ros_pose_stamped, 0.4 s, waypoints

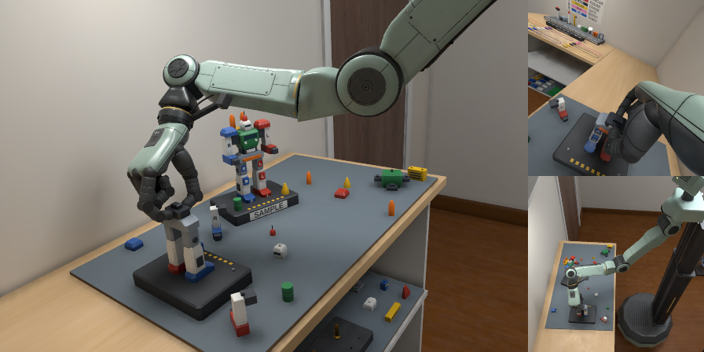R 596 307 151, -23 2 -97, 2 100 1, 13, tips 23 33 128, 23 76 130, 8 54 76, -14 52 67. Base. Camera 34 723 476, 60 -71 -36, -78 -62 -8
pose: {position: {x: 0.5963, y: 0.3072, z: 0.1512}, orientation: {x: -0.007, y: -0.993, z: -0.008, w: 0.116}}
gripper: {position: 0.0128}
thumb: {thumb_x: 0.0231, thumb_y: 0.0333, thumb_z: 0.1282}
index: {index_x: 0.0235, index_y: 0.0764, index_z: 0.1300}
middle: {middle_x: 0.0082, middle_y: 0.0539, middle_z: 0.0755}
ring: {ring_x: -0.0135, ring_y: 0.0516, ring_z: 0.0672}
base: {forward: 0.0000, left: 0.0000, turn_left: 0.000}

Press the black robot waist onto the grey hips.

pose: {position: {x: 0.5964, y: 0.3063, z: 0.1517}, orientation: {x: -0.008, y: -0.993, z: -0.004, w: 0.119}}
gripper: {position: 0.0000}
thumb: {thumb_x: 0.0242, thumb_y: 0.0453, thumb_z: 0.1232}
index: {index_x: 0.0258, index_y: 0.0610, index_z: 0.1240}
ring: {ring_x: -0.0135, ring_y: 0.0508, ring_z: 0.0678}
